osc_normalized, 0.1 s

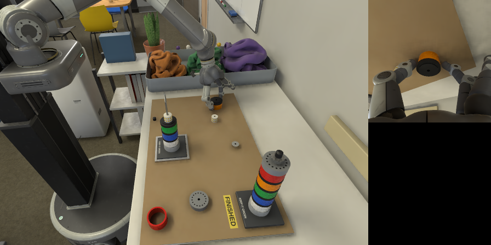R 718 17 42, 19 -18 -97, 67 74 0, 62, tips 0 -45 176, 30 124 157, 0 41 178, -30 122 159. Base. Camera 520 -766 626, 4 75 -67, 99 -10 -5

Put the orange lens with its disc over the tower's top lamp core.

[0.000, 0.000, 0.000, 0.000, 0.000, 0.000, 0.25, 0.000, 0.009, -0.004, 0.000, 0.006, -0.005, 0.000, -0.012, -0.003, 0.000, 0.000, 0.000, 0.000, 0.000, 0.000]
